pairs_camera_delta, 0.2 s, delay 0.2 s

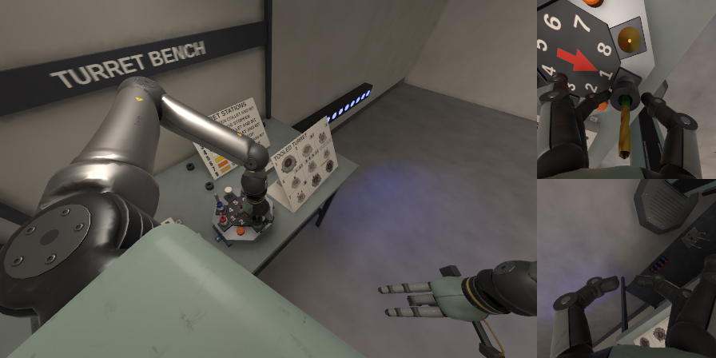R 393 316 456, -6 64 77, -100 -6 -3, 18, tips 0 -19 129, 23 102 129, 0 17 131, -23 102 129. L -42 156 694, -1 64 77, 91 32 -26, 42, tips 0 31 144, 23 -86 142, 0 -30 146, -23 -86 142. Base. Head 32 50. Camera 755, 0 -64 -77

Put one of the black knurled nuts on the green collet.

R: position x=+0 y=+0 z=+0 grip=-1 thumb thumb_x=+0 thumb_y=+0 thumb_z=+0 index index_x=+0 index_y=+0 index_z=+0 middle middle_x=+0 middle_y=+0 middle_z=+0 ring ring_x=+0 ring_y=+0 ring_z=+0 | L: position x=+0 y=+0 z=-1 rotation rx=+0.1 ry=-33.1 rz=-38.9 grip=-2 thumb thumb_x=+0 thumb_y=-1 thumb_z=+0 index index_x=+0 index_y=+1 index_z=+1 middle middle_x=+0 middle_y=+1 middle_z=+0 ring ring_x=+0 ring_y=+1 ring_z=+1 | base forward=+0 left=+0 turn_left=+0.0
